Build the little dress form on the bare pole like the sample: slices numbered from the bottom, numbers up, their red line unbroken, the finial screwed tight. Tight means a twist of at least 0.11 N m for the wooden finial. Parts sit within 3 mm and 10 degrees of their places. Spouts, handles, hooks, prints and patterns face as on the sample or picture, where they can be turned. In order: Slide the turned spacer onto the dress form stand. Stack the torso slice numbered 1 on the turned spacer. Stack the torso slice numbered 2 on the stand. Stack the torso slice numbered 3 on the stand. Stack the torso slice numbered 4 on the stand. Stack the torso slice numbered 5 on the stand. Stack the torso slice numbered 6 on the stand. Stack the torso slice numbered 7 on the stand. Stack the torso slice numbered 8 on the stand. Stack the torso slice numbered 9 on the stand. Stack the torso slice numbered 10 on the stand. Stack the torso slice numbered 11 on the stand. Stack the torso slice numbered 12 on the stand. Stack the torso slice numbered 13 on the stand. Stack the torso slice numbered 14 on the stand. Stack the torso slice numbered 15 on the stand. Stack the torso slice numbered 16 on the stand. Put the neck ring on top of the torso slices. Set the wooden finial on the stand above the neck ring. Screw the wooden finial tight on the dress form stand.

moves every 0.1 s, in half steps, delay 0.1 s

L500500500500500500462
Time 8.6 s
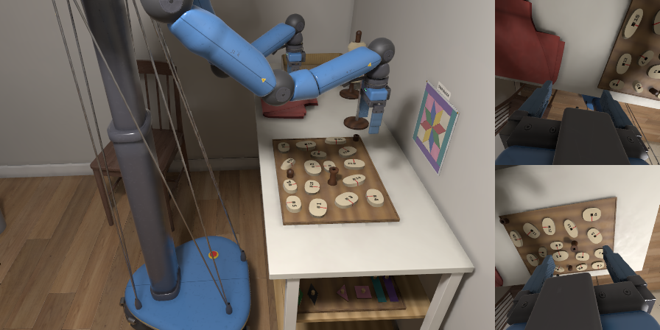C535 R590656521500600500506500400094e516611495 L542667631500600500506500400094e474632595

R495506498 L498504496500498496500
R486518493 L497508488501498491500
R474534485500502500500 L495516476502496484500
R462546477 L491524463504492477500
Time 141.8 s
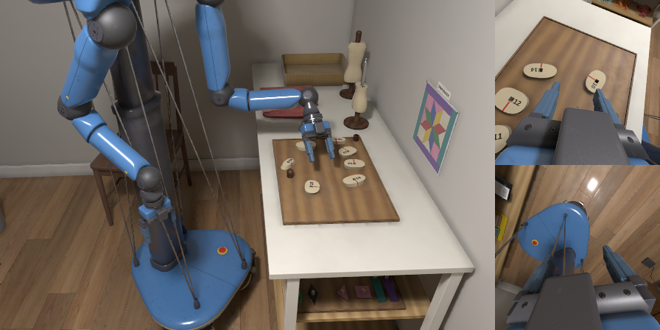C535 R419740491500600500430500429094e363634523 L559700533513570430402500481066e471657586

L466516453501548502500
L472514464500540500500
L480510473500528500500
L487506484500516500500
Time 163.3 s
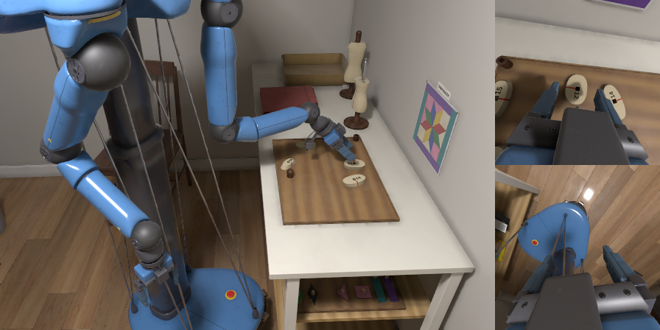C535 R429740430500600500429500430094e375634464 L590704553571571495493500400070e476657523

hold
hold
hold
hold
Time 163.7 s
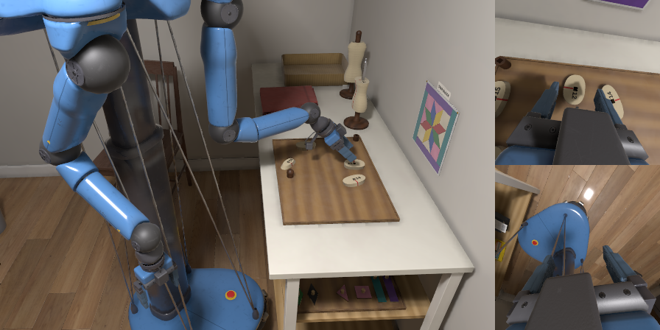C535 R429740429500600500429500430094e375634464 L591704552570571495493500400070e476657522

hold
L508506499
L517516499500500500497
L525524503
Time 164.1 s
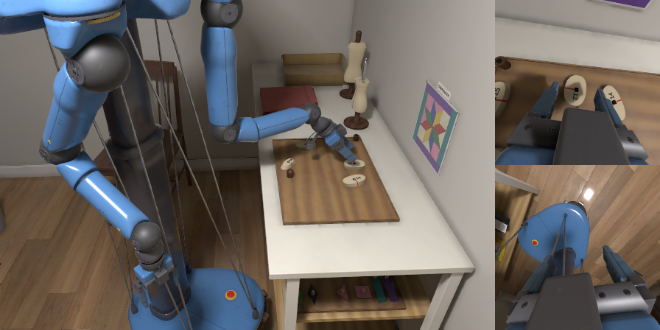C535 R429740429500600500429500430094e375634464 L592705552571571495493500400070e477657523

L529530503
L520532502
L512530502
L502524499500500500497
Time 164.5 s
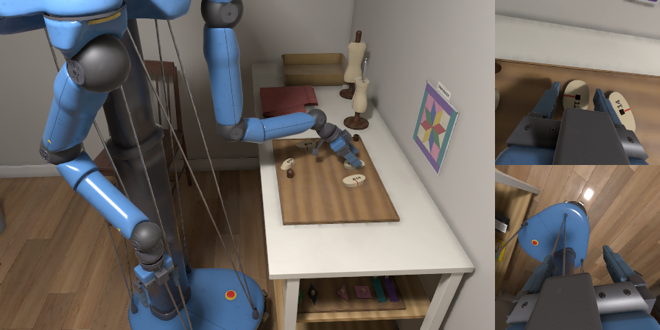C535 R429740429500600500429500430094e375634464 L597712553570571495493500400067e482657525

L499518498
L500510500500500500497
L500502500
L500500500500500500497
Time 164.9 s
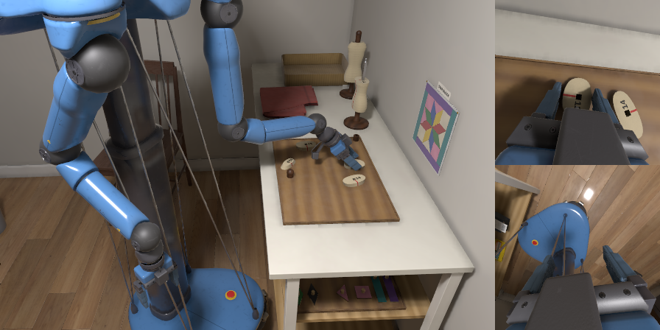C535 R429740429500600500429500430094e375634464 L597715552571571495493500400061e483657525

hold
L500498500500500500497
hold
L498500501500500500497
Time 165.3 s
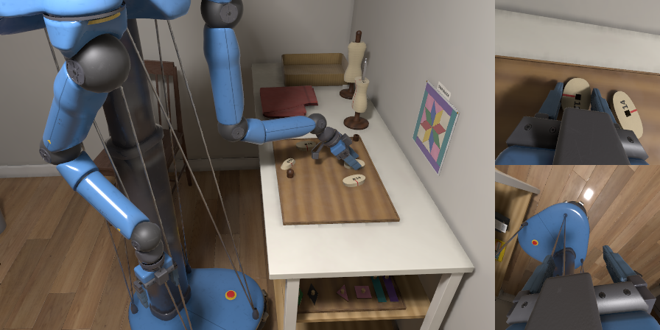C535 R429740429500600500429500430094e375634464 L597715552571571495493500400055e483657525

hold
L500498500
L501480502500498500497
L500458506500496500500
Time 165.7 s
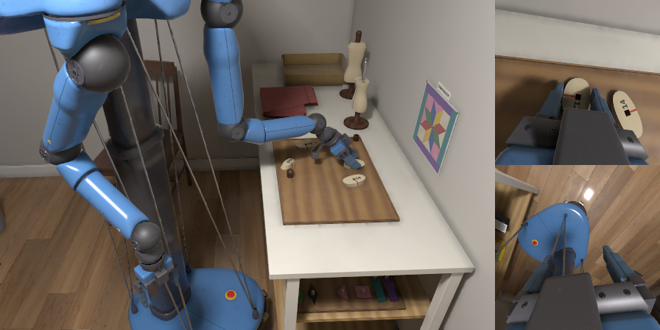C535 R429740429500600500429500430094e375634464 L597714553571571495493500400052e483657525

L505434524500482500500
L509416544500466500500
L512410562500454500497
L515410574500444500500
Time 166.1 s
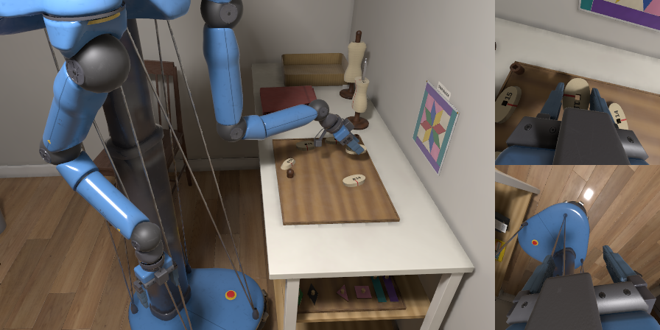C535 R429740429500600500429500430094e375634464 L598699559570571508512500401051e482657525

L517412577500440500500
L517418577500440500500
L514420576500440500500
L511418575500440500500
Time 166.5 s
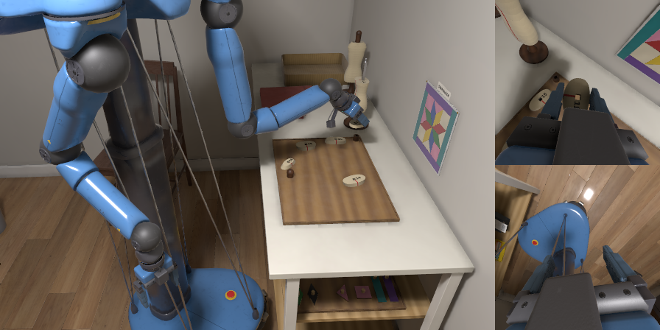C535 R429740429500600500429500430094e375634464 L602680577560571538554500416050e491656528

L513418575500440500500
L514418576500440500500
L512418577501440502500
L513418579501440502500
